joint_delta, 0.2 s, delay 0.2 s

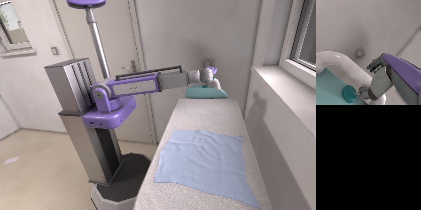R joints -8 94 128 74 -76 -82, 661 301 990, 8 62 -78, 9 77 63, 55, tips 15 12 122, 21 83 123, 4 82 123, -13 83 119, -27 84 106. Torso joints 533. Camera 670 -768 1337, -31 84 -44, 95 29 -12

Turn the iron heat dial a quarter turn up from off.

R498490498518511488499t500500500i500500500m500499500l500500500
